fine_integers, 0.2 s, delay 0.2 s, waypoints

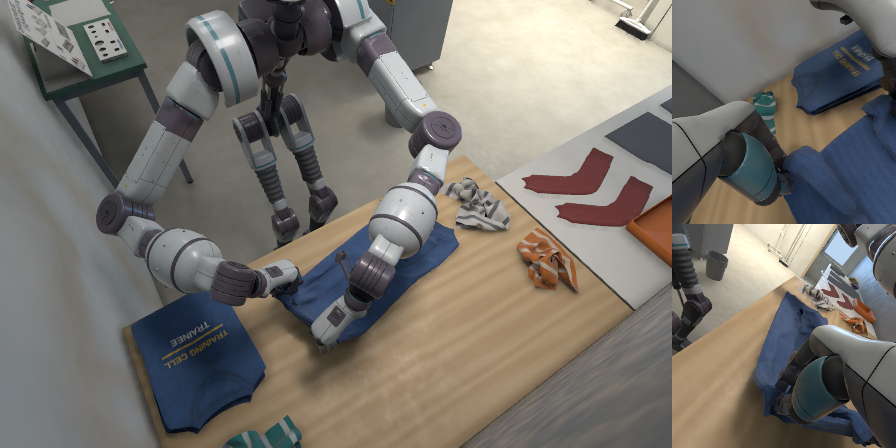R 553 -340 919, 0 0 -100, -3 100 0, 2, tips 21 47 153, 29 70 154, 6 68 154. L 739 -309 920, 1 0 -100, -18 98 -1, 0, tips 20 -42 154, 25 -63 155, 5 -60 154. Base. Camera 1043 -495 1971, -46 32 -83, 57 82 0
55315,-34042,91898,-523,31371,-1,166,2058,4687,15338,2949,6972,15415,629,6814,15429,73942,-30870,91954,-2807,31214,-80,0,2007,-4161,15353,2548,-6322,15454,533,-5962,15436,0,0,0

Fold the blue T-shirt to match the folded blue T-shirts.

54740,-29895,96143,-535,31338,19,0,2487,7635,14101,2901,5244,14698,670,5846,14967,73402,-26881,96143,-2811,31247,-13,0,2475,-7224,14236,2911,-4400,14643,665,-5080,14951,-65,3,-1
